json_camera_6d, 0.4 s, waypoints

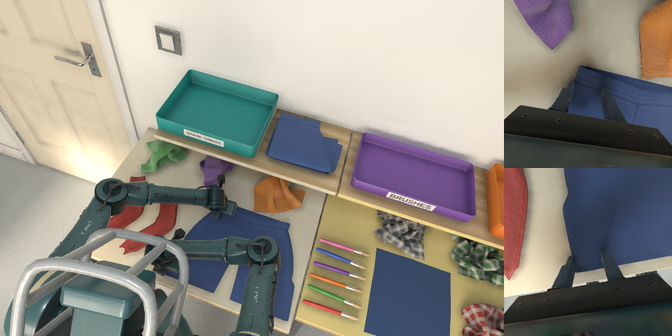R -267 326 1176, -1 48 88, 94 30 -15, 46. L -103 155 1313, 6 29 96, 95 29 -15, 48. Base. Camera 1167, 7 -60 -80
{"right": {"position": [-0.267, 0.326, 1.176], "rotation": [0.334, -0.826, 0.454, 0.942, 0.299, -0.150], "gripper": 0.046}, "left": {"position": [-0.103, 0.155, 1.313], "rotation": [0.320, -0.913, 0.251, 0.945, 0.290, -0.149], "gripper": 0.048}, "base": [0.000, 0.000, 0.000]}

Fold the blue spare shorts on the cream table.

{"right": {"position": [-0.268, 0.328, 1.180], "rotation": [0.333, -0.828, 0.452, 0.943, 0.296, -0.153], "gripper": 0.046}, "left": {"position": [-0.104, 0.157, 1.316], "rotation": [0.320, -0.910, 0.263, 0.945, 0.289, -0.152], "gripper": 0.048}, "base": [0.000, 0.000, 0.000]}
